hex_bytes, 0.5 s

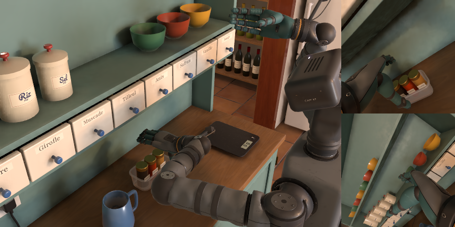R 205 327 1000, -88 -17 -44, -45 2 89, 96, tips 15 -12 123, 21 106 124, 4 106 125, -13 107 122, -28 104 102. L -53 810 1023, -37 88 30, 71 47 -52, 96, tips 15 21 117, 21 -119 115, 4 -120 115, -12 -121 113, -28 -117 93. Camera 942, -1 54 84, 100 1 0

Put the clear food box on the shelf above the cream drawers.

8027F88018008008000008008008008008008008008008008008008008008008007E97D184F7E97C982700080183C7E88007F37FA800800800800800800800800800
